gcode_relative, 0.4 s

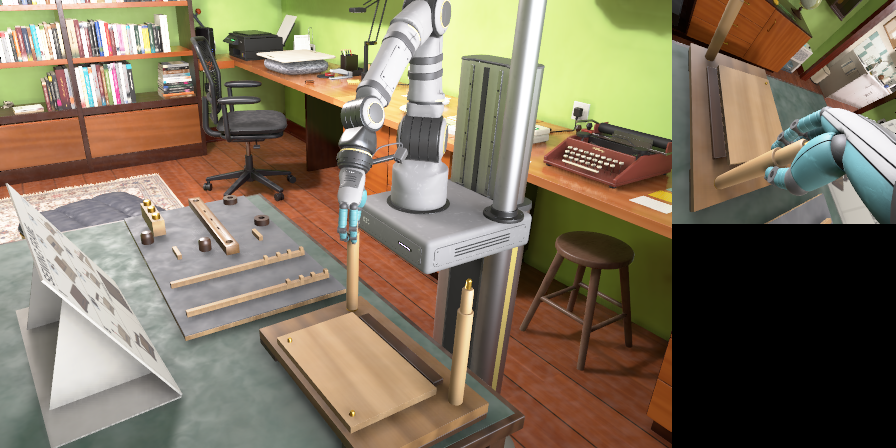R 365 204 188, -1 -1 -100, 73 68 -2, 14, tips 11 27 104, 20 55 105, 4 52 104. Base. Camera 829 972 620, -44 -79 -42, -87 49 0

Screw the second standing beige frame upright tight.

G91 G1 X-0.7 Y0.7 Z-0.7 A0.0 B0.0 C-25.1 S0.4
